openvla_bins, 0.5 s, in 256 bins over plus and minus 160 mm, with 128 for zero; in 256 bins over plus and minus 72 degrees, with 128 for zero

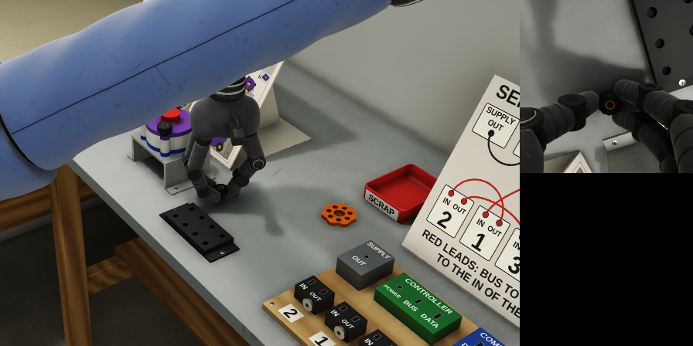R -62 21 1388, -5 82 57, -97 9 -22, 13, tips 0 -18 176, 15 17 178, -15 17 177. Camera 832, 5 -82 -56

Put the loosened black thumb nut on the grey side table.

128 132 132 128 128 128 0 128 128 128 128 128 128 128 128 128
